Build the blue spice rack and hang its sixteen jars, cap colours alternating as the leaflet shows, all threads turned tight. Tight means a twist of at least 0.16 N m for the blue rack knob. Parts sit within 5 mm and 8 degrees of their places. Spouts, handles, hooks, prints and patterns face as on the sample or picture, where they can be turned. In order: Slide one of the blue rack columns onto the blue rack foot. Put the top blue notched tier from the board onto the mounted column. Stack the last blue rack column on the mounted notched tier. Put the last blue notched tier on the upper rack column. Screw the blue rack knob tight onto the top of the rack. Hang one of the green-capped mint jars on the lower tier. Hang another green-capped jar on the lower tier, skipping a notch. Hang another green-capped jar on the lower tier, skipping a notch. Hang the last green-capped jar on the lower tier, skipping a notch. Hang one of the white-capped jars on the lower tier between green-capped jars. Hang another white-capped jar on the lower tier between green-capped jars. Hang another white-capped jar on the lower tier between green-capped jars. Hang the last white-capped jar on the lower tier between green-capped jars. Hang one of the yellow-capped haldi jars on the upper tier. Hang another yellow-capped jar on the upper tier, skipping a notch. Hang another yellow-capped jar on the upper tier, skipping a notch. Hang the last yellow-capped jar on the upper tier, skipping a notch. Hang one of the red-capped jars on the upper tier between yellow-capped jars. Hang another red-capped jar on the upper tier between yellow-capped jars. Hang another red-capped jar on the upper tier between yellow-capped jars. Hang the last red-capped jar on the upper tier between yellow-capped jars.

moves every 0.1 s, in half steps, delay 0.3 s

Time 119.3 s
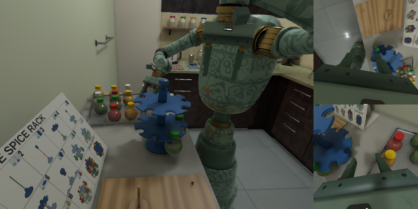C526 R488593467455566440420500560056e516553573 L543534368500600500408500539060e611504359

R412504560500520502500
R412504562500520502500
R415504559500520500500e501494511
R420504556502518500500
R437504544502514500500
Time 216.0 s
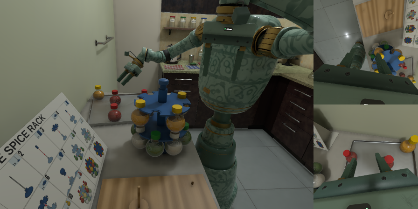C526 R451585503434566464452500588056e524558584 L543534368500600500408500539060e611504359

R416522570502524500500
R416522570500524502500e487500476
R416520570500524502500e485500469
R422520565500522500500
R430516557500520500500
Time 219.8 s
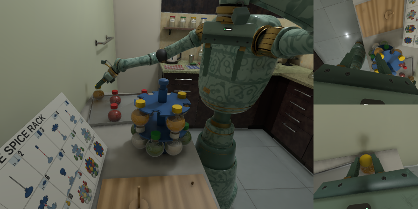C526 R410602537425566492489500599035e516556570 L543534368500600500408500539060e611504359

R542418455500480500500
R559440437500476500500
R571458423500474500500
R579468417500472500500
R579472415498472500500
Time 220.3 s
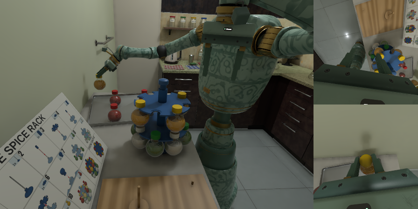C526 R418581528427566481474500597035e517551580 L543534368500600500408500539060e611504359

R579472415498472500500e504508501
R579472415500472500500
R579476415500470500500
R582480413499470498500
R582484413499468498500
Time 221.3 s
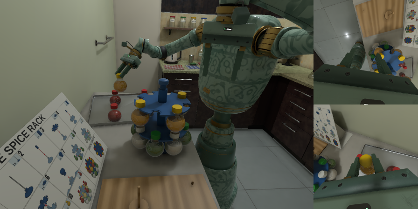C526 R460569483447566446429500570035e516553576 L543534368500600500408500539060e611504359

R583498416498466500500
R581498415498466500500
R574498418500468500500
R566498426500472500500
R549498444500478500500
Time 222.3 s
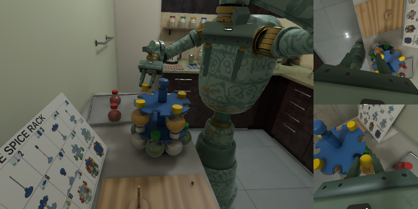C526 R493569447478566428404500529035e513556554 L543534368500600500408500539060e611504359

hold
R508498494e503506488
R515496483
R519496472
R520498468
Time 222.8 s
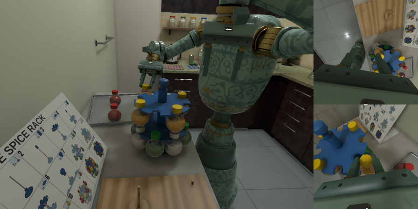C526 R493569446478565428404500529035e514557553 L543534368500600500408500539060e611504359

R520500470
R517500475
R510504486
R505508497
R511508505
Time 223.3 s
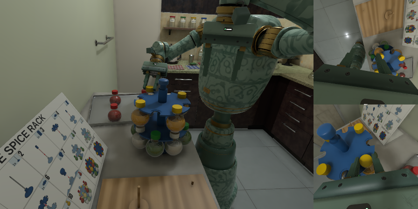C526 R498569438478565428404500529035e514557546 L543534368500600500408500539060e611504359

R522504510
R540500514
R554498514
R564498510e513518499
R564498502e515518489
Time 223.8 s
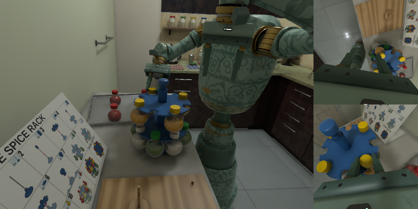C526 R503571440478565428404500529035e515559547 L543534368500600500408500539060e611504359

R549498496e510512486
R532498496e505506487
R515500498
hold
R502498500
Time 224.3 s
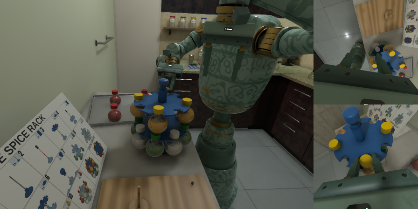C526 R516571440478565428404500529035e518563546 L544534368500600500408500539060e611504359

hold
hold
hold
R500500500500500500521
hold
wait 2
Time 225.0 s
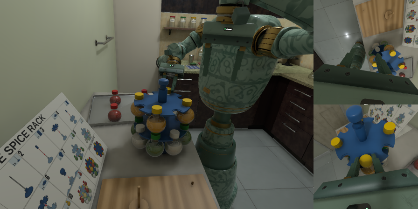C526 R517571440478565428404500529040e518563545 L543534368500600500408500539060e611504359

R502496507
R506488518
R506480533
R506472551500502500500
R492476556500506500500
R467494547500510500500
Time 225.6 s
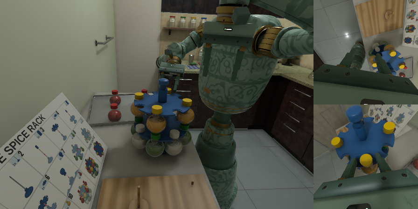C526 R518569442478565428404500529056e517562548 L543534368500600500408500539060e611504359

R442514535500516500500e507504539
R421532527500520500500e511510532
R410540522502520500500e512510526
R404542521500522500500
R406542520500522500500
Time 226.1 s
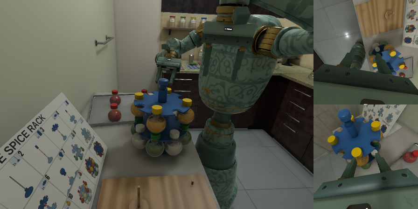C526 R509568454472565430407500537056e517561559 L544534368500600500408500539060e611504359

R406544522500522500500
R404544521500522500500
R406544520500522502500
R406542520500522502500
R406542520500524500500e501508482
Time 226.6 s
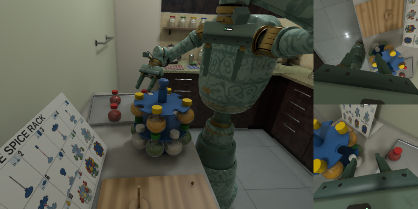C526 R484580460459566437416501555056e519562563 L544534368500600500408500539060e611504359

R411540519500522500500e500508475
R417538516500520502500
R433528514500516502500
R454518509500512502500
R474508506
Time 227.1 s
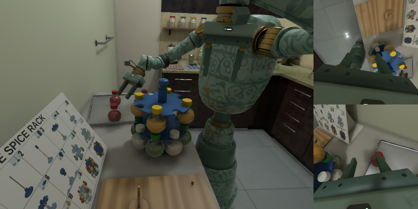C526 R459591465448566446429501570056e519564558 L543534368500600500408500539060e611504359

hold
R500500500500502500500
hold
hold
hold
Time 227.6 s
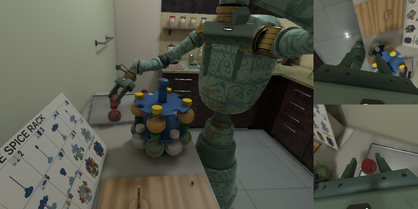C526 R450595467443565450434500575056e518563556 L543534368500600500408500539060e611504359

R502516500
R502532499
R502542499
R502538499
R502526500
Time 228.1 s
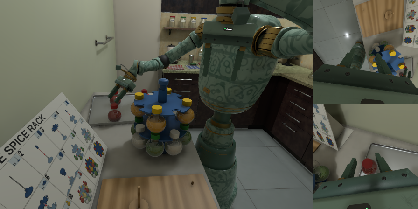C526 R450597466443566451435500576056e519564555 L543534368500600500408500539060e611504359

hold
R501502502
hold
R500500500500500500460
R500500500500500500460
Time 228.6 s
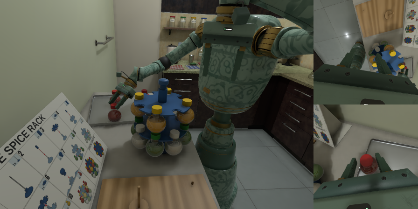C526 R451604466443565450435500576056e520566555 L543534368500600500408500539060e611504359

R500500500500500500460
R500500500500500500490
R500500500500500500490
R500500500500500500490
hold
hold
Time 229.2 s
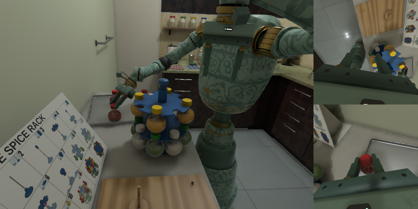C526 R450605466443566450435500576035e520566554 L544534368500600500408500539060e611504359

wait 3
R502486500500498500500
R504468501500496500500
R514448495500490500500
R530436487500484500500
R554436473500476500500
R575442463500472500500e495490511
R589444459500468500500
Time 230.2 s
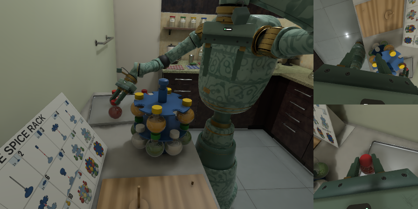C526 R454595465447566447429500571035e518563557 L543534368500600500408500539060e611504359

R591444459500468500500
R591444459500468500500
R591444459500468500500
R586446460500468500500
R577452464498472500500
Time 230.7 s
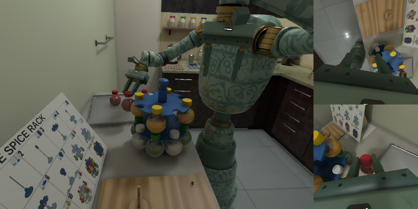C526 R476580455463566435413500549035e515559559 L543534368500600500408500539060e611504359

R558464474499480498500
R537476485500486498500
R518488492
R507496498
hold
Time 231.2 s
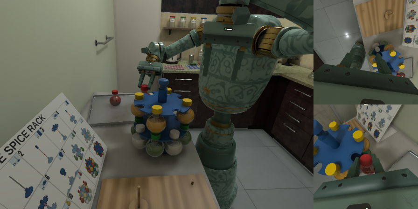C526 R493570447478566428404500530035e512554555 L544534368500600500408500539060e611504359

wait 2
R506498493
R511498482e503510480
R515498473e505510470
R519500468e504506468
R520498470
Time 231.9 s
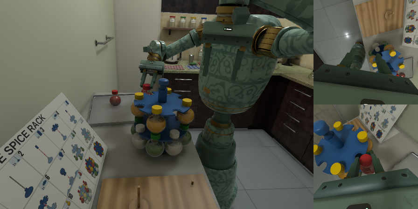C526 R495569445479566428404500529035e512555553 L543534368500600500408500539060e611504359

R516500477
R509504488
R505510497
R509508504
R520502509
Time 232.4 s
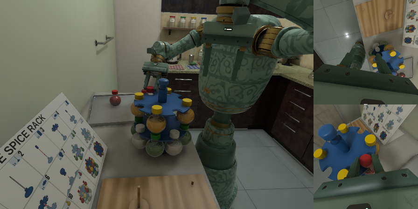C526 R498569438478566428404500529035e513556546 L544534368500600500408500539060e611504359

R538498514
R552498515
R562498509
R564500502
R566500492e515520481
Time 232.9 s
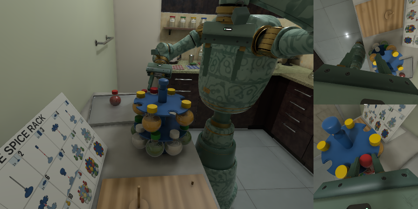C526 R504571440478566428404500529035e514557548 L543534368500600500408500539060e611504359

R564498485e516520471
R562498474
R558498467
R551498463
R543498461
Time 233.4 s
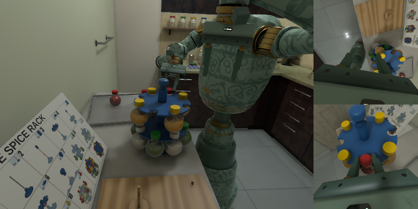C526 R520571439478566428404500529035e517561545 L544534368500600500408500539060e611504359

R529498466
R518498478
R509498490
hold
hold
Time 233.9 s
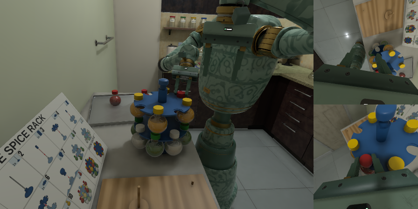C526 R531571429479566428404500529035e520563532 L544534368500600500408500539060e611504359

R502498500500500502500
hold
hold
hold
R500500502500500500521
hold
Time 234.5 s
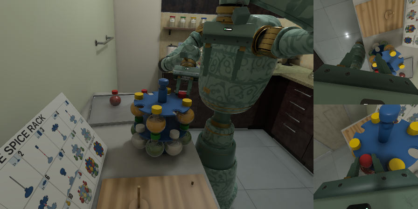C526 R532571429478566428404500529035e521563530 L543534368500600500408500539060e611504359

hold
hold
R502496507
R506488516e500504508
R507478537e497504522
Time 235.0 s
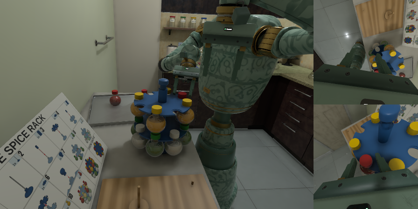C526 R532571429478566428404500529056e521563531 L544534368500600500408500539060e611504359

R508472560
R497480576500502500500
R478500585500506500500
R459520587500508498500e497510600
R450534584500508498500e507512609
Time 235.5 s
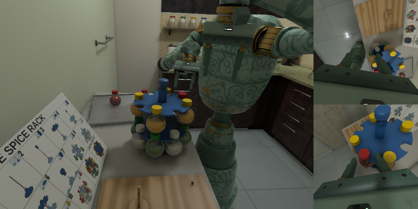C526 R533566438478566428404500529056e520563535 L544534368500600500408500539060e611504359

R444540583500508500500e515506613
R442542582500508500500e521498613
R442542582500508500500
R444542581500510500500
R444542581500510500500
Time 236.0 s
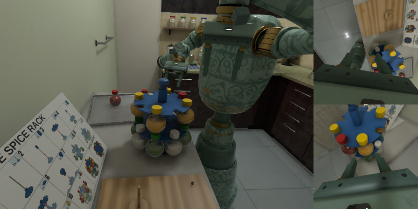C526 R520574463473566429407500536056e521564567 L543534368500600500408500539060e611504359

R442542580502508500500
R442542582502508500500
R444544583500510500500
R445540579500510500500
R448538574500508500500
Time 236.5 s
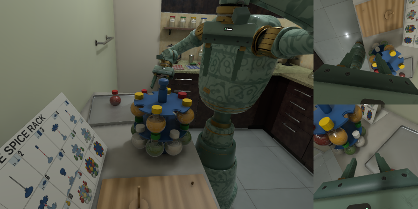C526 R505586484467566432410500543056e529557593 L544534368500600500408500539060e611504359

R458530560500506500500
R471522542500504500500
R486512523
R496504509500502500500
hold
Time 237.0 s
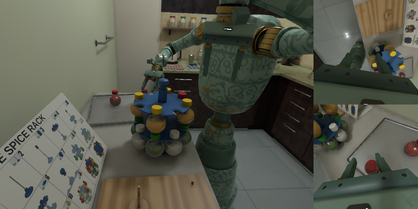C526 R492595502463566434413500549056e535548606 L543534368500600500408500539060e611504359

hold
hold
hold
R500516498
R502534499
R502540499
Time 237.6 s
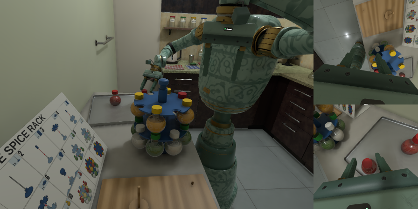C526 R492595503463566434413500550056e536548606 L543534368500600500408500539060e611504359

R502536499
R502524499e510518494
R502512500
hold
R500500500
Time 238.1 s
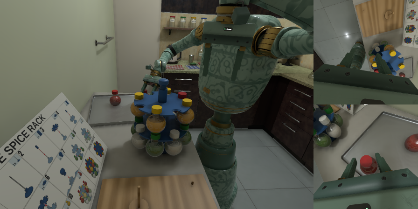C526 R492604502463566434413500550056e537553604 L543534368500600500408500539060e611504359

R500500500500500500460
R500500500500500500460
R500498500500500500460
R500498500500500500490
R502498500500500500490
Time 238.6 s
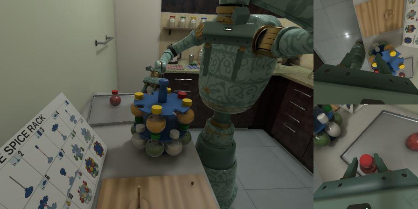C526 R492605502463566435413500550036e538553604 L543534368500600500408500539060e611504359

R502500500500500500490
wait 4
R500484500
R500470498
R501454488
R501442471
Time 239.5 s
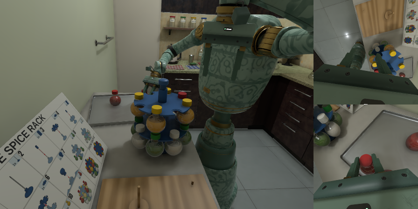C526 R492605502463566435413500550035e538553604 L543534368500600500408500539060e611504359

R502442443500496502500
R502450418500490502500
R503454406500488500500
R504454404500488500500
R504452404500488500500
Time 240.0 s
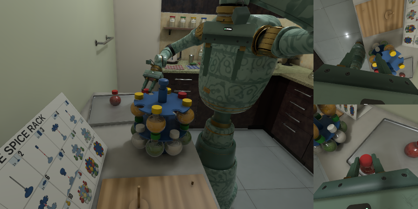C526 R492592494464566434412500548035e530553597 L544534368500600500408500539060e611504359

R503452406500488500500e455508410
R503452406500488500500
R503454406498488500500
R504456410498488501500
R506460421500490502500
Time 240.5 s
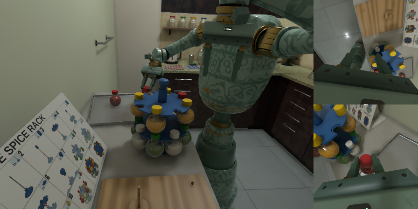C526 R493581470471566431408500539035e520556579 L543534368500600500408500539060e611504359

R504470443500492500500
R501480463
R500490484
hold
hold
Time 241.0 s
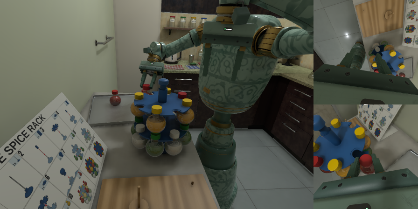C526 R494570448478566428404500529035e511552556 L543534368500600500408500539060e611504359

R501498502500498500500
hold
hold
hold
R506498491
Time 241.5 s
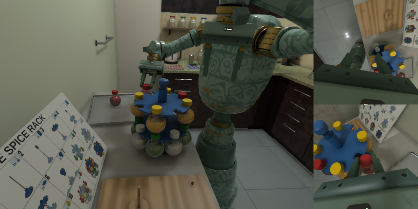C526 R494569446479566428404500528035e511552556 L543534368500600500408500539060e611504359

R513498483
R517498473
R518498470
R518498471e506510468
R516500477e506510475
R509506488
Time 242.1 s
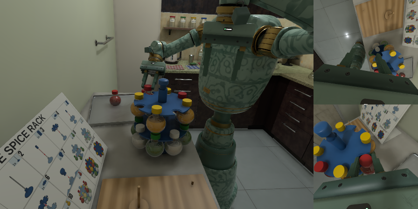C526 R497569441479566428404500528035e511552550 L543534368500600500408500539060e611504359

R505510495
R509506504
R520502511
R537500516
R552498515
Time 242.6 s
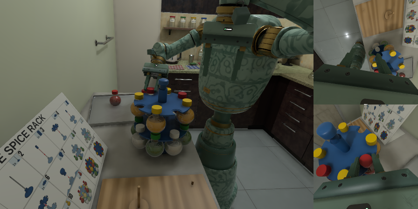C526 R499571438479566428404500529035e512554547 L543534368500600500408500539060e611504359

R562498509
R565498502500500500500
R566498494
R564500485e514520469
R560500476
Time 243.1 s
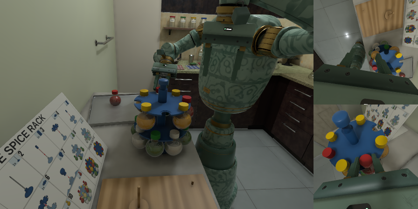C526 R512571441478566428404500529035e513556548 L543534368500600500408500539060e611504359

R557498469
R551498463
R543498461
R531498467
R518498478
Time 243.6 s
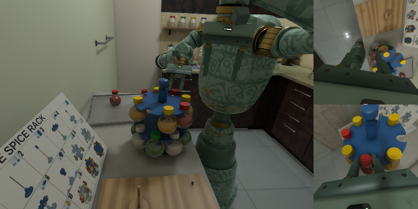C526 R528571434478566428404500529035e517560537 L544534368500600500408500539060e611504359

R509498490
hold
hold
hold
hold
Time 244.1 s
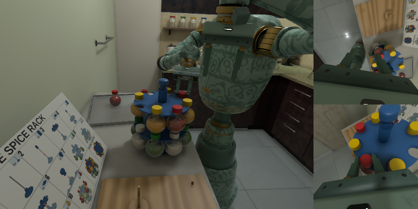C526 R532571429479566428404500529035e519560531 L543534368500600500408500539060e611504359

hold
R500500500500500502521
hold
R502500500500500500500
hold
R501498504
R503490513
R507482529
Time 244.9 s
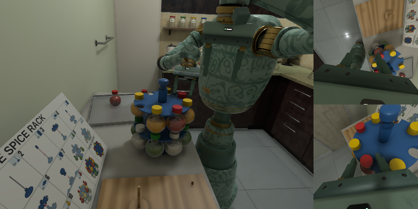C526 R532571429478566428404500529056e519560531 L544534368500600500408500539060e611504359

R509474554500502500500e492500533
R504472575500504500500e487500550
R486488589500506500500e487502575
R467510597500510500500e493506599
R453524597500512500500e504508613
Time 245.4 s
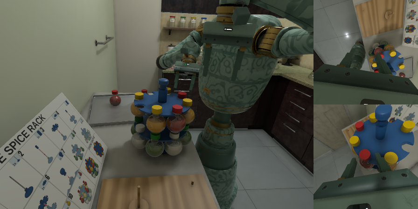C526 R533566439477565428405500530056e517560538 L544534368500600500408500539060e611504359

R447532596500514500500e516506617
R445536593500514498500
R447538594500514498500
R445536593502514500500
R445536593501514502500
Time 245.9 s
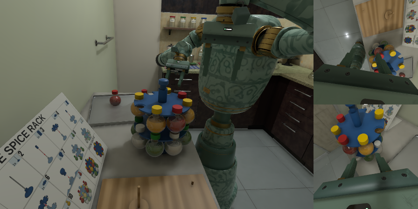C526 R522572465470565431408500540056e519561568 L543534368500600500408500539060e611504359

R446536591500514500500
R448536592500514500500
R445536593500514500500
R445536593500514500500
R445536593500514500500
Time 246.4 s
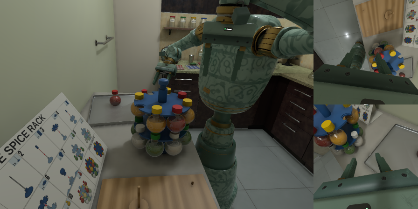C526 R507582489461566435414500551056e529552597 L544534368500600500408500539060e611504359

R448536592500514500500
R451534589500514500500
R455530581502512500500
R464522561502510500500
R478516538500506500500
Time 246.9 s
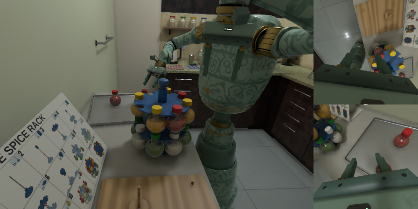C526 R494590512454566440421501561056e538541611 L544534368500600500408500539060e611504359

R489508518
R499502506500502500500
hold
hold
hold
